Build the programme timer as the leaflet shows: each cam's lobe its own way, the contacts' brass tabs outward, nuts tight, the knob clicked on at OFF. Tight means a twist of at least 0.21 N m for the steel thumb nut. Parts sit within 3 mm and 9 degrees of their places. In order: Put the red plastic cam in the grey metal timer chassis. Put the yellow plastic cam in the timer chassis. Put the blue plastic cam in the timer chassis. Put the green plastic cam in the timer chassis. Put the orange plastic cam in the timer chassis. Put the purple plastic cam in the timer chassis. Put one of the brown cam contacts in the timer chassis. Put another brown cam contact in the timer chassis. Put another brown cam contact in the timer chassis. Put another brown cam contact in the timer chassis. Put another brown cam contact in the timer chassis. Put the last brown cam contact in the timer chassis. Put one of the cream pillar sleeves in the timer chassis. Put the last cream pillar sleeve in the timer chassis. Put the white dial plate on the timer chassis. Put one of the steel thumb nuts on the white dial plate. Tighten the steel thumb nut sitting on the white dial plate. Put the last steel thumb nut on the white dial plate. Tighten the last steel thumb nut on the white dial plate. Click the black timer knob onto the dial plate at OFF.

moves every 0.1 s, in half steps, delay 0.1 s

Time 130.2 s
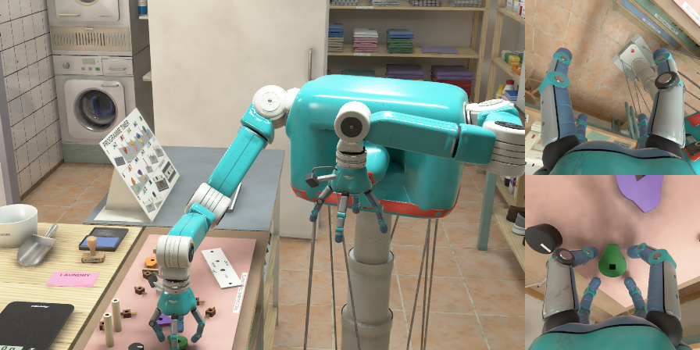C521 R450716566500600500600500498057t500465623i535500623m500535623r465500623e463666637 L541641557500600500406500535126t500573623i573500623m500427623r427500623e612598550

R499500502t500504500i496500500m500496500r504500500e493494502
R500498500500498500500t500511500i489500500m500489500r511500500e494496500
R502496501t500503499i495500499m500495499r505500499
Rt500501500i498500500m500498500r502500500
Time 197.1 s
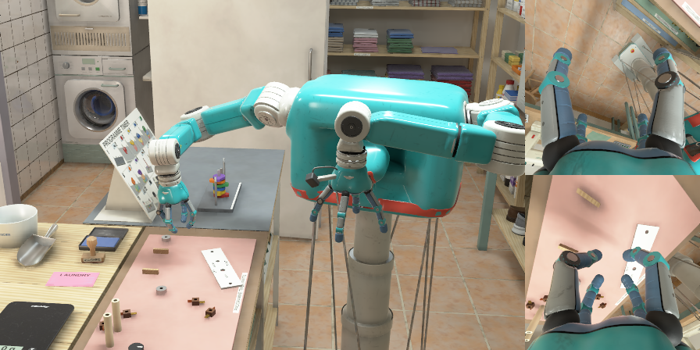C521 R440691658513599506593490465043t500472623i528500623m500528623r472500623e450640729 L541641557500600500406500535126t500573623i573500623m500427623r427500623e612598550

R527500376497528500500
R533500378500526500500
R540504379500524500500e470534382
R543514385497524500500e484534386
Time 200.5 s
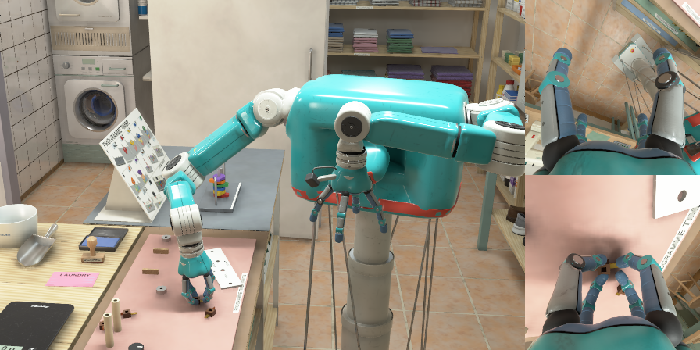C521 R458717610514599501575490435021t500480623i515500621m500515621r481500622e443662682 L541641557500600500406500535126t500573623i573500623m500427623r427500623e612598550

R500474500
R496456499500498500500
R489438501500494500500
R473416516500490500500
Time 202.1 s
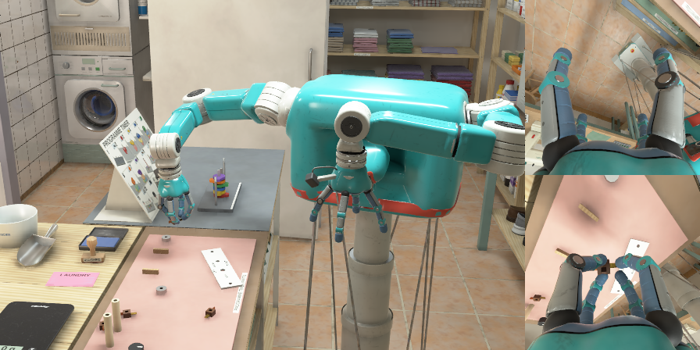C521 R439688673512599508598490482020t500480623i515500621m500514620r481500622e454627738 L541641557500600500406500535126t500573623i573500623m500427623r427500623e612598550

R514494631502466501500e629526568
R520494630502468501500e635530552
R527496628502468501500e636526538
R531496627503468500500e632520524
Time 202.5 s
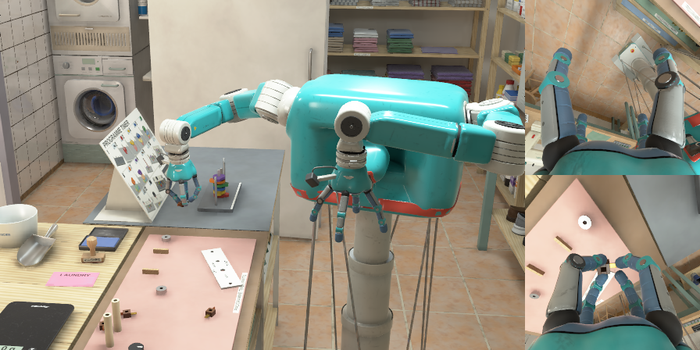C521 R441688702509599510599491507020t500480623i515500621m500514620r481500622e482632753 L541641557500600500406500535126t500573623i573500623m500427623r427500623e612598550

R531494627503468500500e628526507
R533494628500468500500e618534491
R535494628501468498500e606534483
R534494626503470500500e589528479
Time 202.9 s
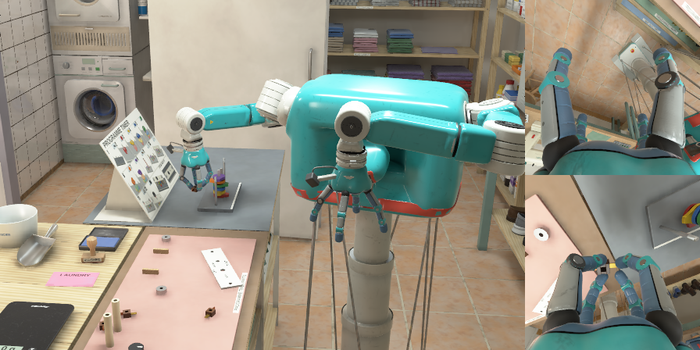C521 R448687730506599512595490529020t500480623i515500621m500514620r481500622e510638755 L541641557500600500406500535126t500573623i573500623m500427623r427500623e612598550

R533494628503472500500e568518479
R530492628502472501500e551510483
R529492630500474500500e533504489
R527494631501476498500e517500496
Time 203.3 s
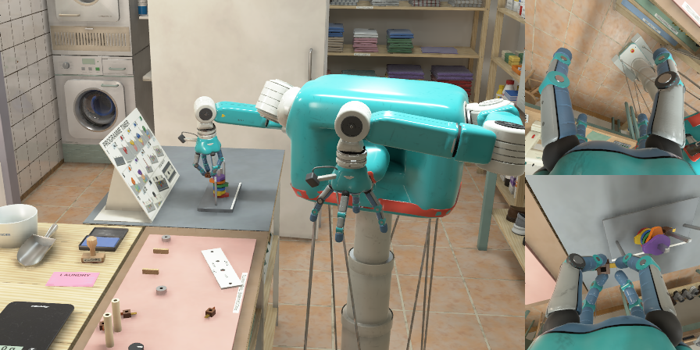C521 R455686755504599513588490546020t500480623i515500621m500514620r481500622e526642751 L541641557500600500406500535126t500573623i573500623m500427623r427500623e612598550

R524494629503478500500e503498500
R521498618503484500500e486512498
R515504602503490500500e471524497
R510518569e474522496
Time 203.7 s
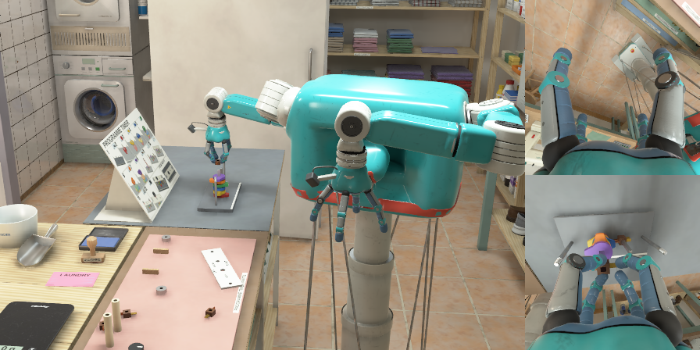C521 R462686786502599514579490561020t500480623i515500621m500514620r481500622e527643751 L542641557500600500406500535126t500573623i573500623m500427623r427500623e612598550

R504524538e484512497
R500516516
R497506503
R498502499
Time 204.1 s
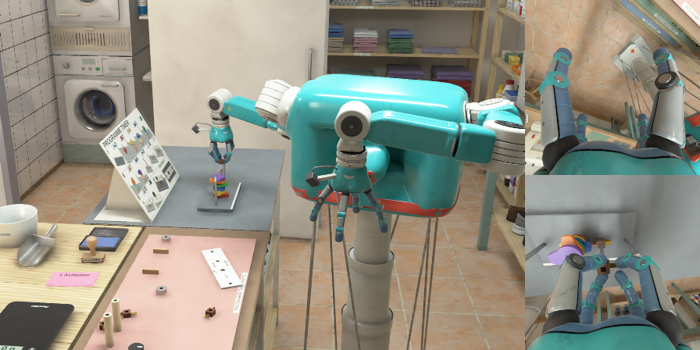C521 R463690796501599514578490562020t500480623i515500621m500514620r481500622e523646750 L541641557500600500406500535126t500573623i573500623m500427623r427500623e612598550

hold
hold
hold
hold
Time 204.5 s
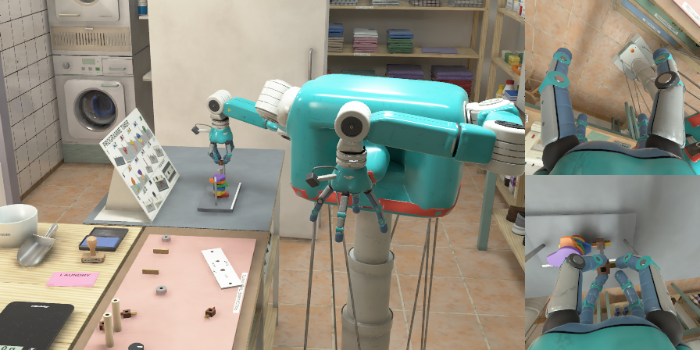C521 R463691796501599514578490562020t500480623i515500621m500514620r481500622e523647750 L541641557500600500406500535126t500573623i573500623m500427623r427500623e612598550

hold
R500506500496502502500
R502512501493504502500
R502512501r505499498
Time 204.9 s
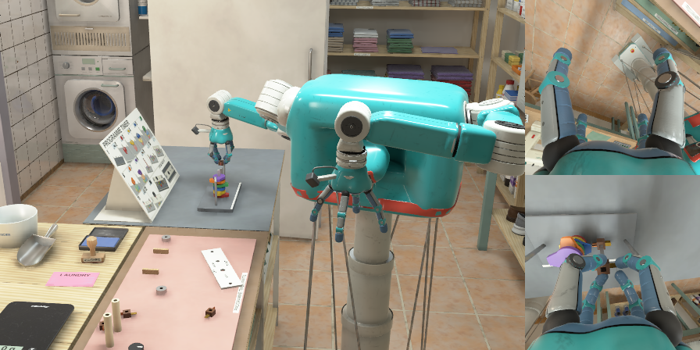C521 R463691796501599513578491562020t500480623i515500621m500514620r481500622e523647750 L541641557500600500406500535126t500573623i573500623m500427623r427500623e612598550

R502508501r505499498
R500508500r505499498
R500510500r505499498
R500524500r505499498
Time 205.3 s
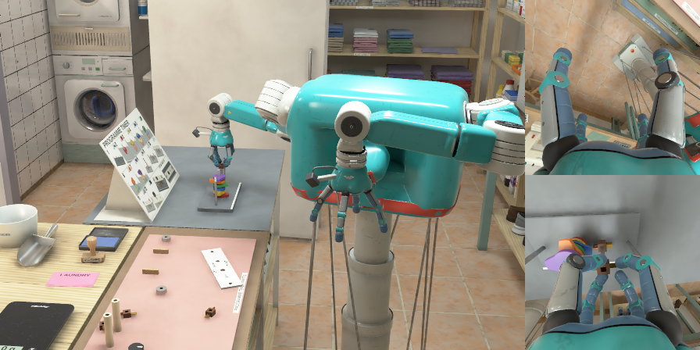C521 R463694796501599511579493561020t500480623i515500621m500514620r481500622e522648749 L541641557500600500406500535126t500573623i573500623m500427623r427500623e612598550

R500540500r505499498
R500550500r505499498
R500550500r505499498e492526488
R500540500r506499498
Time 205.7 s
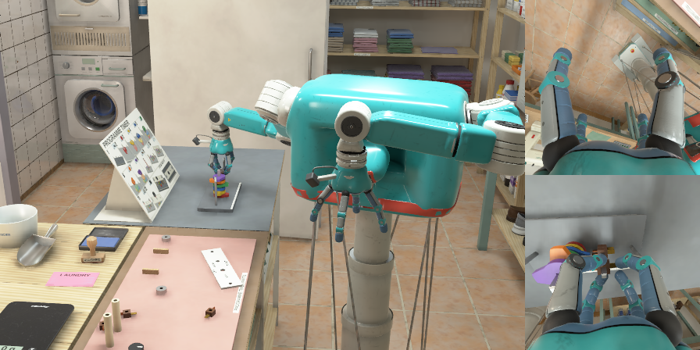C521 R463703796501599511579492561020t500480623i515500621m500514620r481500622e522651748 L541641558500600500406500535126t500573623i573500623m500427623r427500623e612598550

R500526500r505498498
R500510500r505498498
Rr505498498
Rr505498498
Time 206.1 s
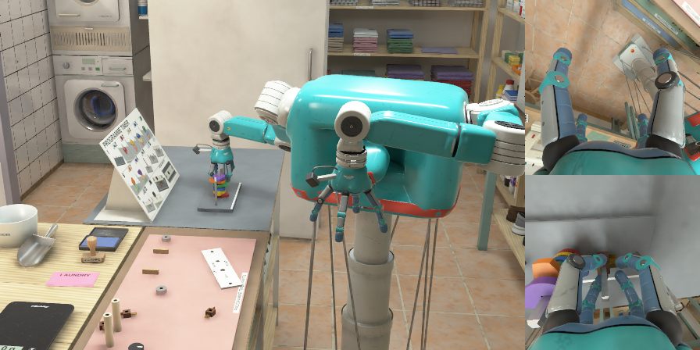C521 R463709796501599511579492561020t500480623i515500621m500514620r481500622e521654746 L541641557500600500406500535126t500573623i573500623m500427623r427500623e612598550

Rr505498498
Rt500503499r504499499
Rt500501500r501500500
Rt500499500i501500500m500501500r499500500
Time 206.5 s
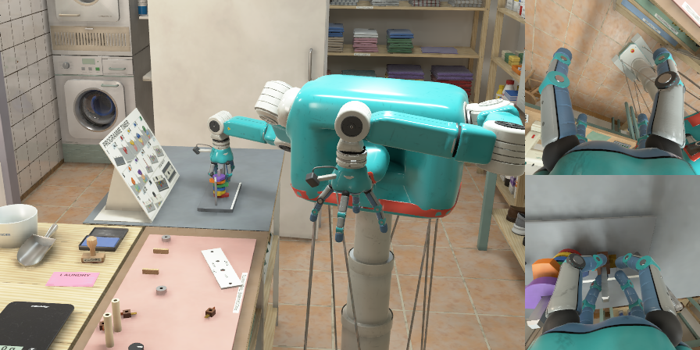C521 R463709796501599511579492561020t500480623i515500621m500514620r481500622e521654746 L541641557500600500406500535126t500573623i573500623m500427623r427500623e612598550

Rt500498500i502500500m500502500r498500500
Rt500497499i504500500m500504500r497500499
Rt500496500i505500501m500505501r496500500
Rt500491500i511500502m500512502r490500500
R500498500t500493501i511500502m500512502
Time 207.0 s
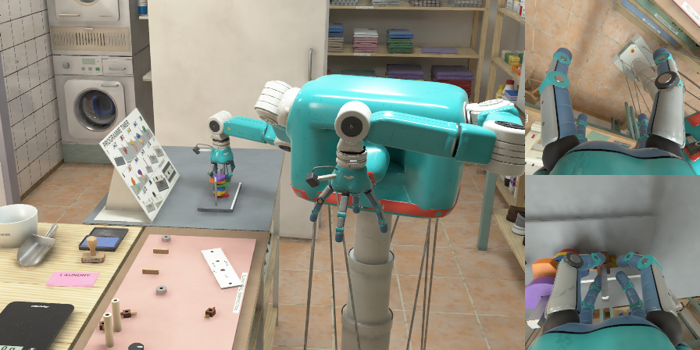C521 R463709796501599511579492561027t500477623i518500621m500517621r478500622e521654746 L541641557500600500406500535126t500573623i573500623m500427623r427500623e612598550

Ri510500501
Rt500499500m500506501
R500492500
R500468500
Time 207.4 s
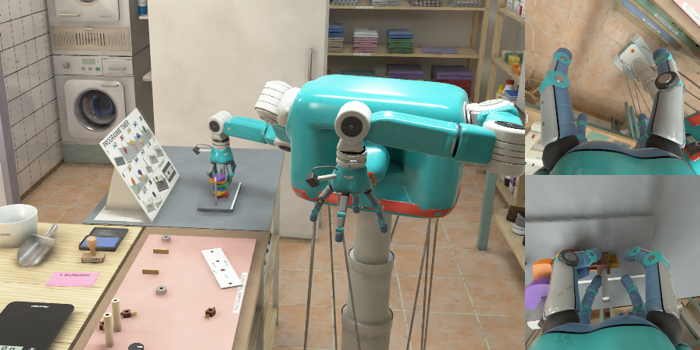C521 R463709796501599511579492561045t500470623i529500623m500528622r470500623e521654746 L541641557500600500406500535126t500573623i573500623m500427623r427500623e612598550

R502438501
R503406500e511466518
R501390490t500502500i499500500m500499500r502500500e510466516
R496412449497502500500t500504499i496500499m500495499r504500499
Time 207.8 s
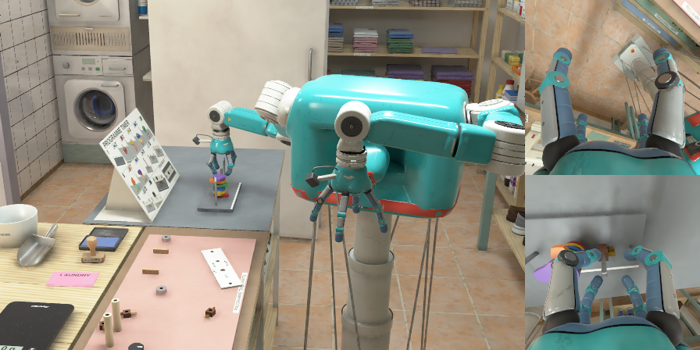C521 R463697796501599511579492561046t500470623i530500623m500530623r469500623e523649749 L541641558500600500406500535126t500573623i573500623m500427623r427500623e612598550

R493448404t500501500i499500500m500499500r502500500
R489480380496504502500t500503499i496500499m500496499r503500499e520530477
R484496374496506502500t500499501i500500501m500501501r500500501e508542472
R479504374494506500500e495544472
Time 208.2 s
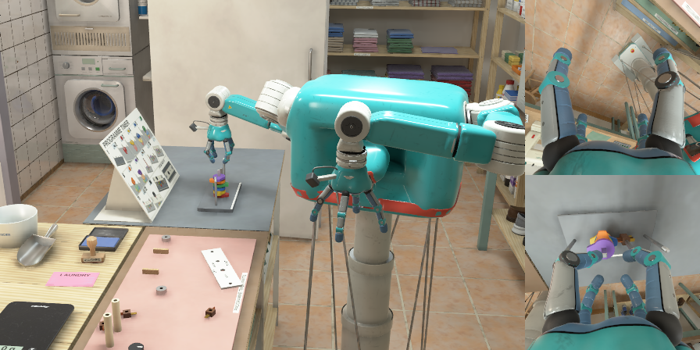C521 R462685778500599510580494560041t500473623i528500622m500527622r472500622e527650747 L542641557500600500406500535126t500573623i573500623m500427623r427500623e612598550

R475506376494506500500e485538477
R471506377493506502500i501500500m500501500e481522492
R466504379495506503500e475504505
R464504379495506503500e464492514
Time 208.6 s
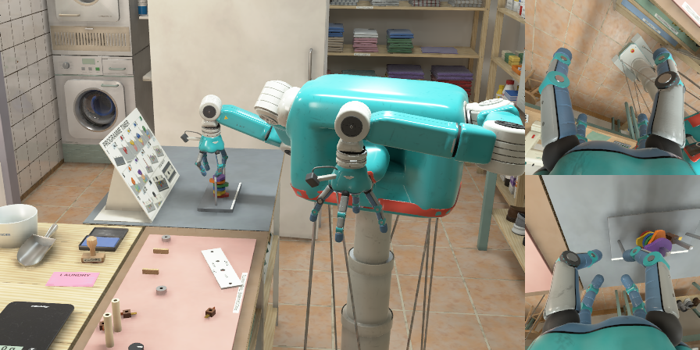C521 R456686751500600507582496557043t500472624i528500623m500528623r472500623e525657743 L541641557500600500406500535126t500573623i573500623m500427623r427500623e612598550

R461504380493506502500e448490518
R462504381492508501500e433492517
R462502381493508502500e421494512
R466502379493508502500e412486511
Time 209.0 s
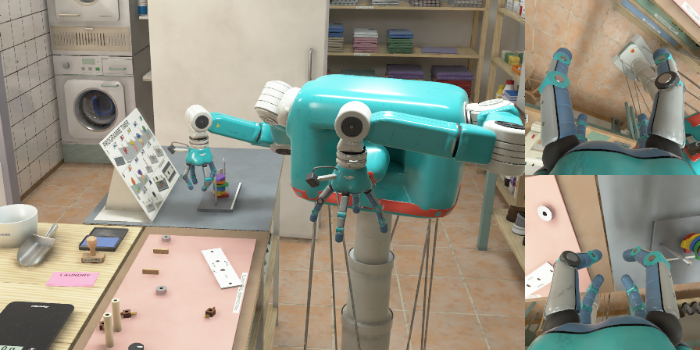C521 R448688725499600504585499553043t500472624i528500623m500528623r472500623e514655746 L541641557500600500406500535126t500573623i573500623m500427623r427500623e612598550

R471502377493508502500e403482506
R475500379493508502500e395484494
R479500377493508502500e387480488
R488500376494508500500e382476478
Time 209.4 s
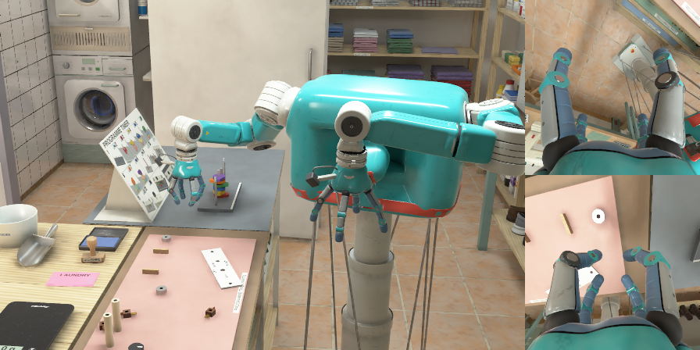C521 R441689698497600501588502548043t500472624i528500623m500528623r472500623e492652747 L541641557500600500406500535126t500573623i573500623m500427623r427500623e612598550

R495500377493506499500e382476462
R502500378493506499500e385476449
R510500377494508500500e387476435
R517500378493508502500e399486421
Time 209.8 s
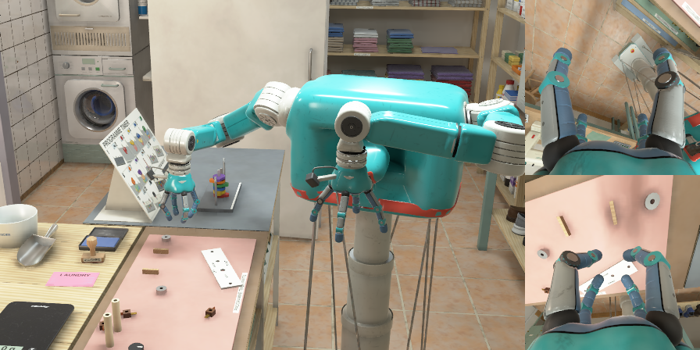C521 R439690670497600497590504544043t500472624i528500623m500528623r472500623e466647739 L541641557500600500406500535126t500573623i573500623m500427623r427500623e612598550

R523500378493508502500
R532500380494508500500
R538500382494506500500e437520386
R543502385493506499500e450516383
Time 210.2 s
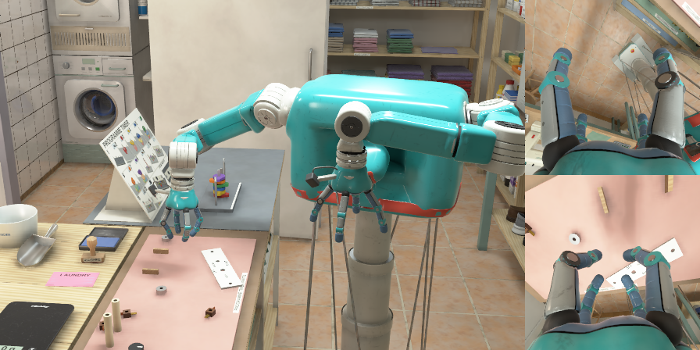C521 R444690643495600494592507538043t500472624i528500623m500528623r472500623e447649718 L541641557500600500406500535126t500573623i573500623m500427623r427500623e612598550

R548502386493506499500e461514380
R555502386494504500500e477524373
R557506391494504500500e489522375
R556522398496504499500e505528386
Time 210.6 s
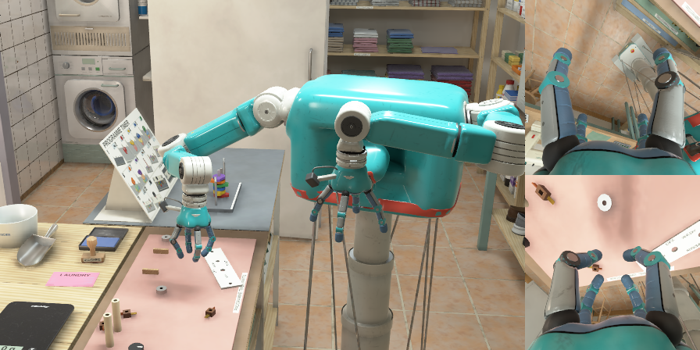C521 R454692617494599490594509534043t500472624i528500623m500528623r472500623e438652691 L541641557500600500406500535126t500573623i573500623m500427623r427500623e612598550

R548536410496504499500
R534546442
R516548475497502500500
R505530494
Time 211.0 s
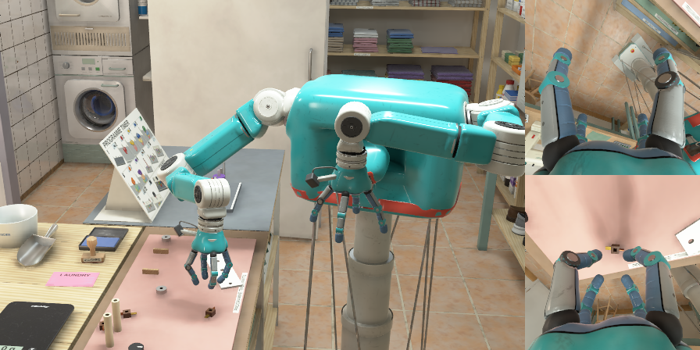C521 R464698599494599488595509531043t500472624i528500623m500528623r472500623e442659671 L541641557500600500406500535126t500573623i573500623m500427623r427500623e612598550

R502510501
hold
R502498501
hold
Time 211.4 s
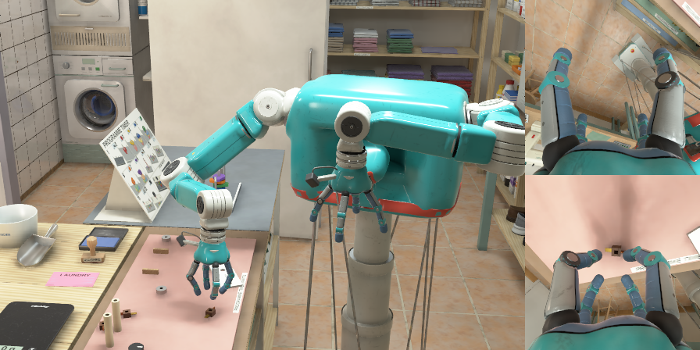C521 R465704597494599488595510530043t500472624i528500623m500528623r472500623e443661671 L541641557500600500406500535126t500573623i573500623m500427623r427500623e612598550

hold
hold
R494514492500502500500
R489532485500504500500
R490544487
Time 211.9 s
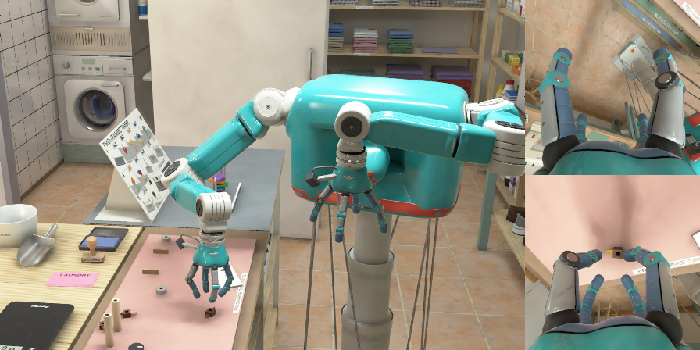C521 R464707596494599488595510529043t500472624i528500623m500528623r472500623e444662671 L541641557500600500406500535126t500573623i573500623m500427623r427500623e612598550

R497546492
R498536496
R498522499
R500510500
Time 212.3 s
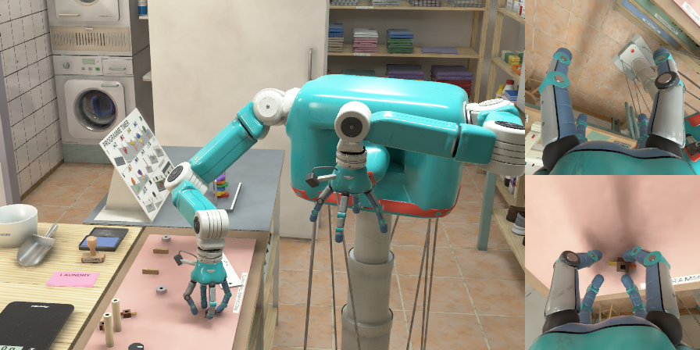C521 R463716594494599488595510529043t500472624i528500623m500528623r472500623e446665670 L541641557500600500406500535126t500573623i573500623m500427623r427500623e612598550

R500502500t500505499i496500500m500496500r504500500
Rt500506499i489500500m500489500r510500500
Rt500506500m500490500r505500500
Rt500505500i495500500m500495500r506500500
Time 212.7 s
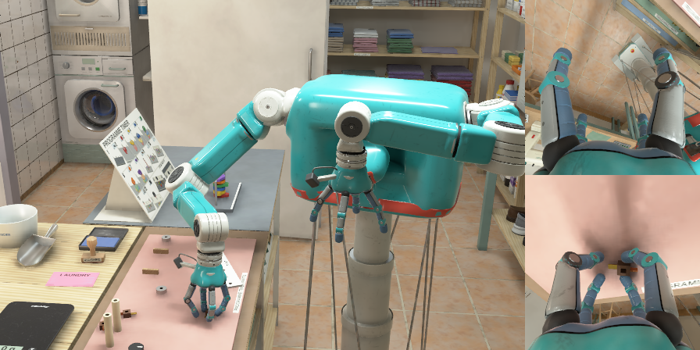C521 R463718594493599488595510529033t500476623i523500623m500523623r477500623e447665670 L541641557500600500406500535126t500573623i573500623m500427623r427500623e612598550

Rt500504500r504500500
R500496503t500501500i497500499m500496499r503500499
Rt500503498i492500497m500492497r506500497
Rm500492497
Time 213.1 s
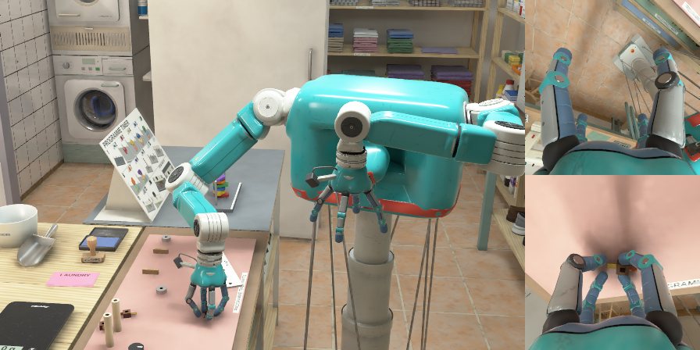C521 R463718594493599488595510529027t500480623i521500623m500520624r481500623e447665670 L541641557500600500406500535126t500573623i573500623m500427623r427500623e612598550

hold
Rm500493497
hold
hold
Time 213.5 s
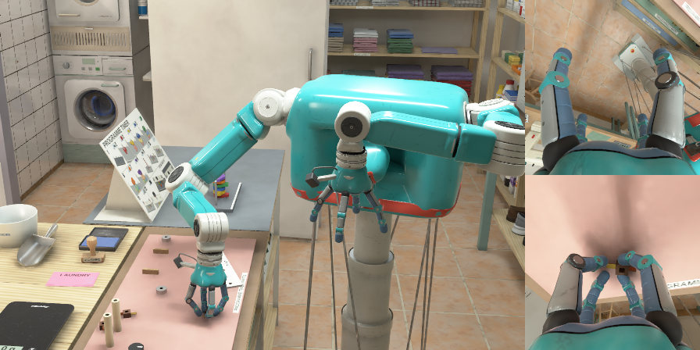C521 R463718594493599488595510529023t500482621i519500623m500519623r485500621e446665670 L541641557500600500406500535126t500573623i573500623m500427623r427500623e612598550

hold
hold
hold
hold
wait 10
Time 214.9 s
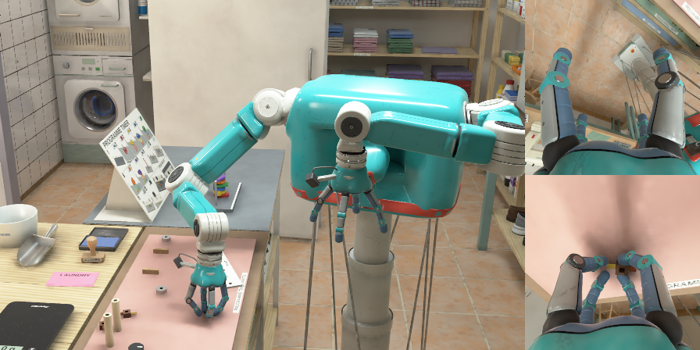C521 R463718594493599488595510529023t500483621i519500623m500519623r485500621e446665670 L541641557500600500406500535126t500573623i573500623m500427623r427500623e612598550

hold
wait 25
R502492501
R502486501
R500476500
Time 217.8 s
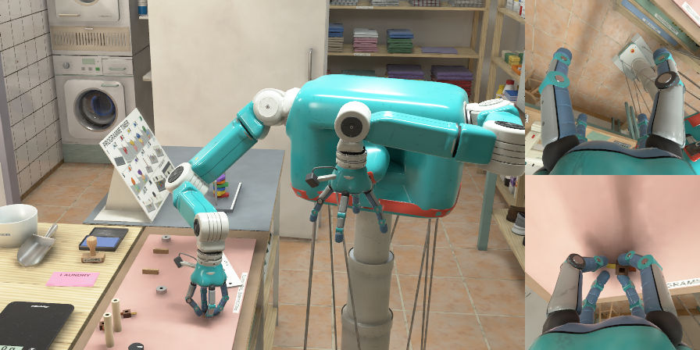C521 R463717594493599488595510529023t500483621i519500623m500519623r485500621e446665670 L541641557500600500406500535126t500573623i573500623m500427623r427500623e612598550

R497462500500504500500
R495446503500508500500
R485422514500516500500
R474404530500526500500
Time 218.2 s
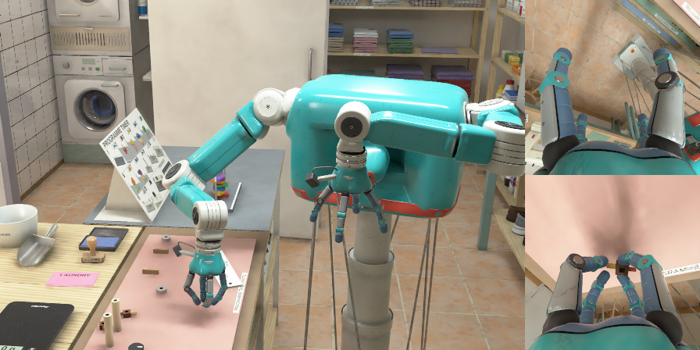C521 R462708595493599488596510524023t500483621i519500623m500519623r485500621e445663670 L541641557500600500406500535126t500573623i573500623m500427623r427500623e612598550

R461412561500534500500e458444546
R455434590500538500500e458438580
R455458609500540500500
R457476618501544498500
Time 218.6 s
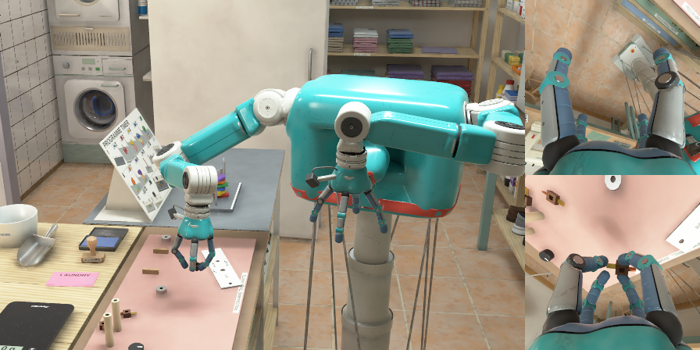C521 R453691609490599490599510499023t500483621i519500623m500519623r485500621e437653680 L541641557500600500406500535126t500573623i573500623m500427623r427500623e612598550

R458486620501546498500
R463492621501548498500
R467494622500550500500e541468622
R471494623500552500500e558480620
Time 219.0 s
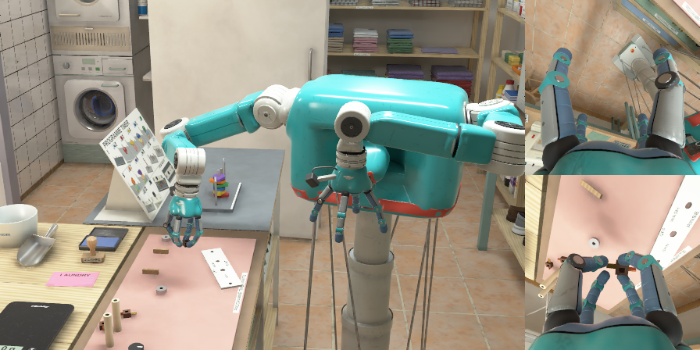C521 R444689635488599494593509464023t500483621i519500623m500519623r485500621e438643707 L541641557500600500406500535126t500573623i573500623m500427623r427500623e612598550

R476496624500554500500e571484614
R480496625503554500500e583492606
R486496627503556500500e596494598
R491496627502556501500e610504586
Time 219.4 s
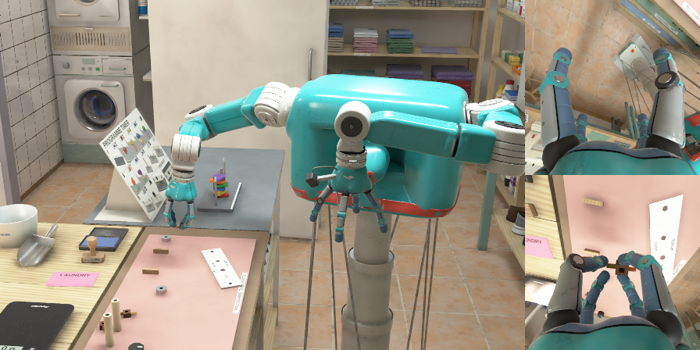C521 R439689663487599499571509430023t500483621i519500623m500519623r485500621e453640732 L541641557500600500406500535126t500573623i573500623m500427623r427500623e612598550

R498494625502556501500e617504576
R506494626500556500500
R512496624500556500500e622492552
R517496625502556501500e628516528
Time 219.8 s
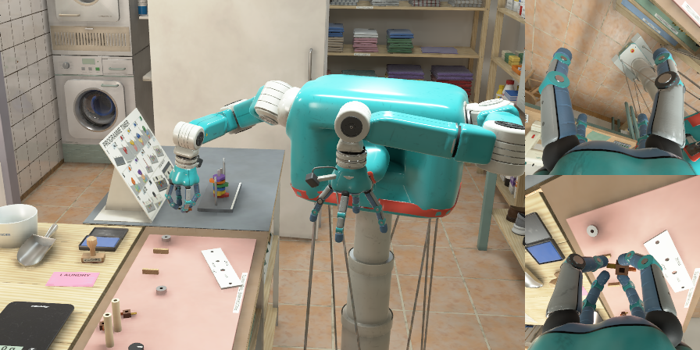C521 R439688691487599505536509407023t500483621i519500623m500519623r485500621e479639749 L541641557500600500406500535126t500573623i573500623m500427623r427500623e612598550

R521494623503556500500e626528513
R527496623501556498500e619532496
R529496623501554498500e607520492
R531496621502552501500e594520483
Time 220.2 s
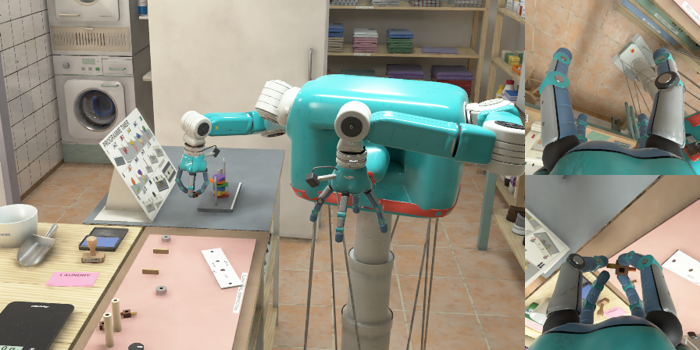C521 R445688718491599510494509401023t500483621i519500623m500519623r485500621e506644753 L541641557500600500406500535126t500573623i573500623m500427623r427500623e612598550

R532494622502550501500e578510483
R532494622501550498500e561512481
R532494622501548498500e544510482
R532496622500544500500e535500490
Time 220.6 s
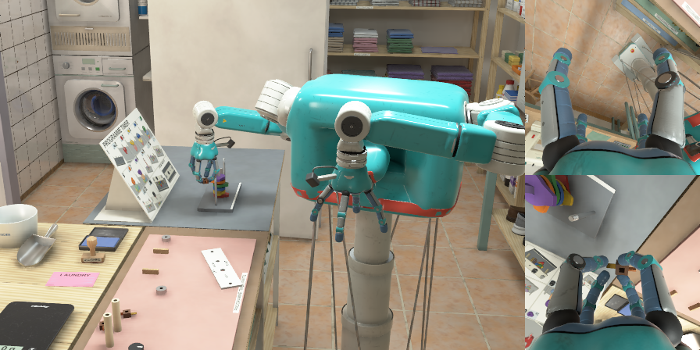C521 R452687745495599512457509410023t500483621i519500623m500519623r485500621e524647750 L542641557500600500406500535126t500573623i573500623m500427623r427500623e612598550

R530494625503542500500e521496497
R527492626503540500500e504504498
R524492623501536498500e493496505
R522494622501532498500e487482512
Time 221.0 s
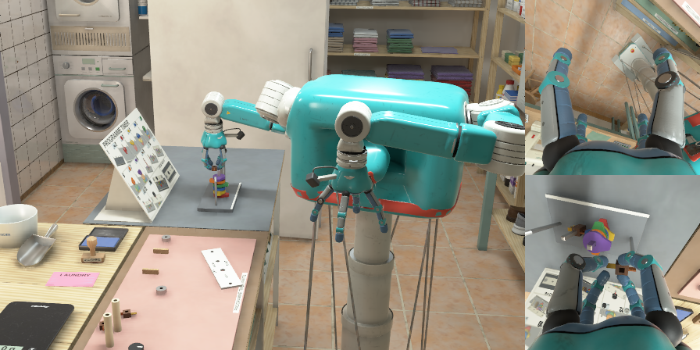C521 R459686772500599513431509428023t500483621i519500623m500519623r485500621e528647748 L542641557500600500406500535126t500573623i573500623m500427623r427500623e612598550

R519500611503522500500e481492510
R513510590502510501500e476506503
R507518556e482508500
R502522531
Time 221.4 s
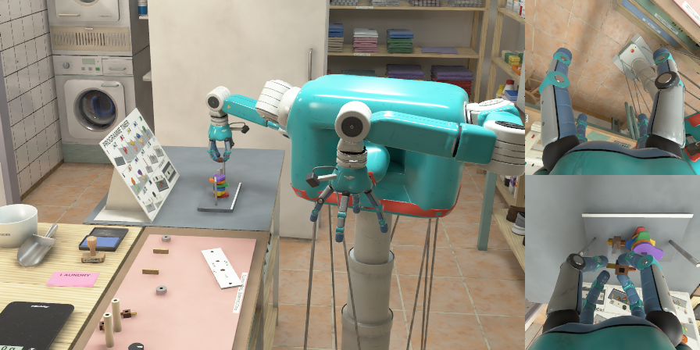C521 R463688794501599513422509438023t500483621i519500623m500519623r485500621e524646750 L542641558500600500406500535126t500573623i573500623m500427623r427500623e612598550

R501516511
R500506503
hold
R500500500
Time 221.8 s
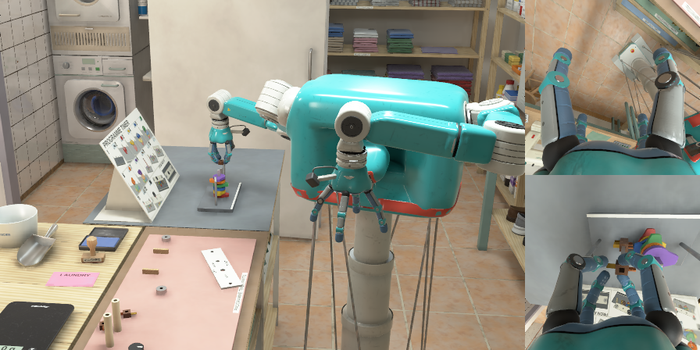C521 R463691796501599513422509438023t500483621i519500623m500519623r485500621e523647750 L541641557500600500406500535126t500573623i573500623m500427623r427500623e612598550

hold
hold
hold
hold
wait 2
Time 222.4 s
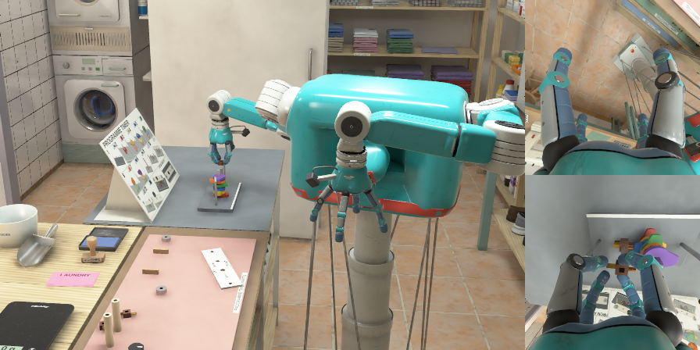C521 R463691796501599513422510438023t500483621i519500623m500519623r485500621e523647750 L541641557500600500406500535126t500573623i573500623m500427623r427500623e612598550

hold
hold
hold
hold
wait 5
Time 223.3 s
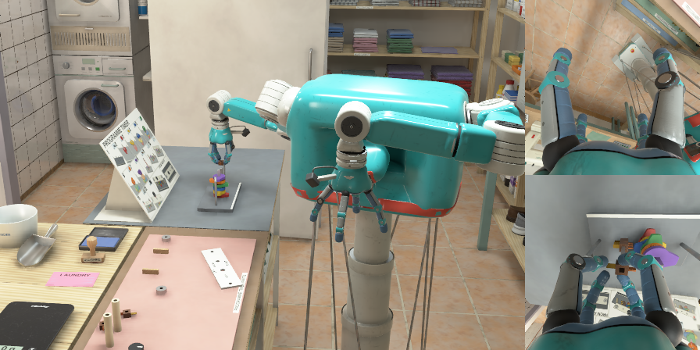C521 R463691796501599513422510438023t500483621i519500623m500519623r485500621e523647750 L541641557500600500406500535126t500573623i573500623m500427623r427500623e612598550

hold
hold
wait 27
R500498500
R500504500498498499500
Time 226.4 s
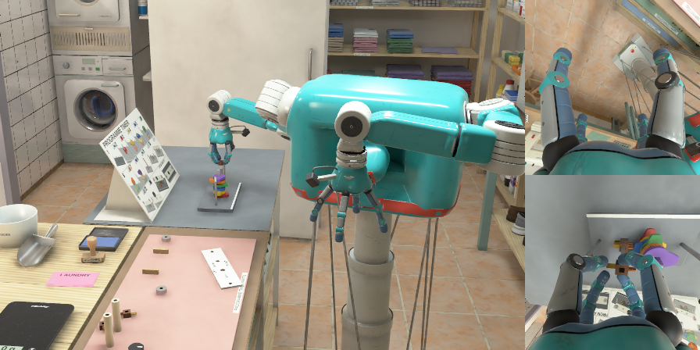C521 R463691796501599513422510438023t500483621i519500623m500519623r485500621e523647750 L541641557500600500406500535126t500573623i573500623m500427623r427500623e612598550

R500512500497496497500
R500512500
R499508502
R500506500
